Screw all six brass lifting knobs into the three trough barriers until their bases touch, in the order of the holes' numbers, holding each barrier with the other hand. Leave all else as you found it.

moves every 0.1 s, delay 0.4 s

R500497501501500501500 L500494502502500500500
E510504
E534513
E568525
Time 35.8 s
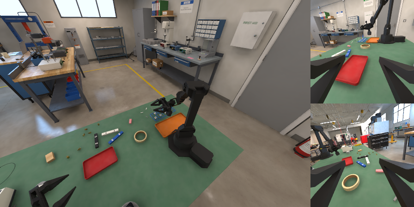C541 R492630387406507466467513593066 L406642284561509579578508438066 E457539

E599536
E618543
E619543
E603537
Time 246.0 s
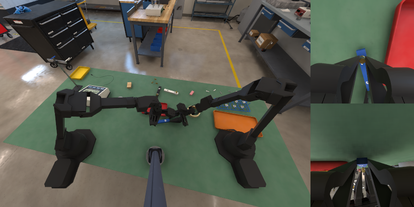C555 R520661328419556485518500402019 L495657327496600497519503598011 E500555

L503490500499568497500
L503490500499568497500
L503491499499568497500
L503491499498568497500
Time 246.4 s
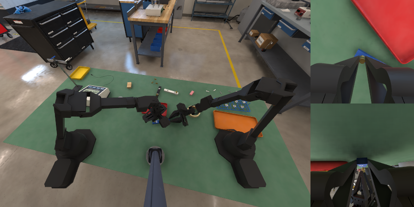C555 R520661328419556485518500402019 L495657327496600498583505555011 E500555

L504491499498569497500
L504491499498565497510
L504491499499546497500
L505491499500525497500
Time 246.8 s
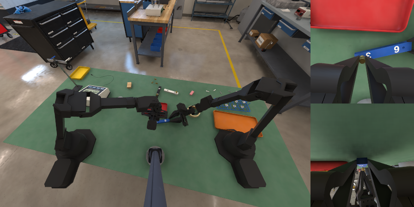C555 R520661328419556485518500402019 L495657327496600498598504480011 E500555

L505491500
L505491500501499497500
L505491500501476498500
L504491500502451499500
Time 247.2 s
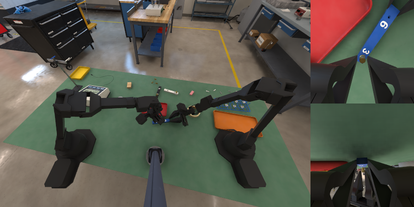C555 R520661328419556485518500402019 L495657327495600498560501420021 E500555

L504491499503433499500
L504491500503426499500
L504491500503425499500
L504492500503424499500
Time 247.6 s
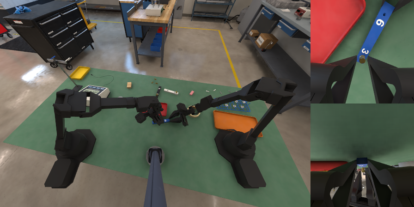C555 R520661328419556485518500402019 L495657327496600498560501420021 E500555

L504492499503424500500
L503492499503424500500
L503492499503424500500
L504492500503424500500
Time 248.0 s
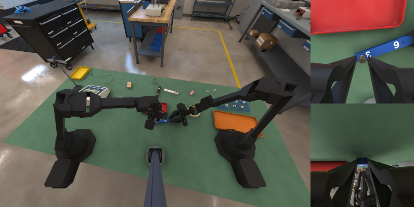C555 R520661328419556485518500402019 L495657327496600498599504488021 E500555

L504492500503424500500
L504492500503423499500
L505492500503423499500
L505492500503423499500
